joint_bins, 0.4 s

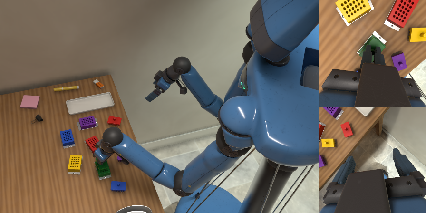R joints -5 2 139 -3 -111 4, 469 -189 168, 50 0 -87, 0 -100 0, 94. L joints -2 14 106 6 -103 -17, 557 176 71, 27 -11 -96, -36 -93 0, 10. Torso joints 638. Camera 119 1047 1497, 16 -65 -74, -94 -32 7

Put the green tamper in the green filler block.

128 128 128 128 128 128 255 128 126 126 129 132 126 0 128
